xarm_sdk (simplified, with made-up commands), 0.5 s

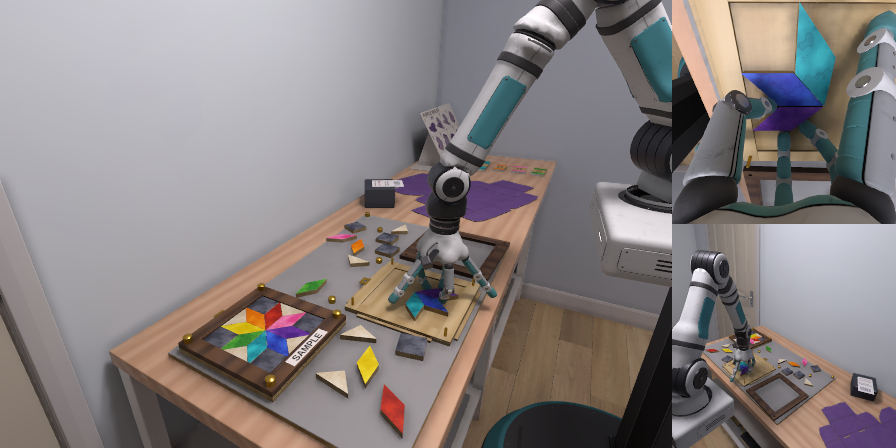R 442 191 35, 0 0 -100, 52 -85 0, 39, tips 0 -27 147, 109 -35 133, 16 23 147, -16 22 146, -106 -34 136. Base. Camera 296 937 520, 43 -81 -40, -89 -46 -3
arm.set_servo_cartesian([442.2, 190.6, 35.4, 179.9, -0.2, 31.3])
arm.set_gripper_position(210)
arm.move_thumb(0.0, -27.3, 146.9)
arm.move_index(108.6, -34.7, 133.3)
arm.move_middle(16.3, 23.1, 147.3)
arm.move_ring(-15.9, 21.6, 146.3)
arm.move_little(-105.9, -34.1, 135.5)
base.move(0.0, 0.0, 0.0)

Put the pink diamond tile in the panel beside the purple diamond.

arm.set_servo_cartesian([452.6, 184.9, 66.7, 179.9, -0.3, 32.3])
arm.set_gripper_position(374)
arm.move_thumb(0.0, -43.0, 146.7)
arm.move_index(111.4, -36.7, 130.2)
arm.move_middle(25.1, 34.6, 147.0)
arm.move_ring(-25.8, 34.9, 146.2)
arm.move_little(-112.1, -36.1, 129.6)
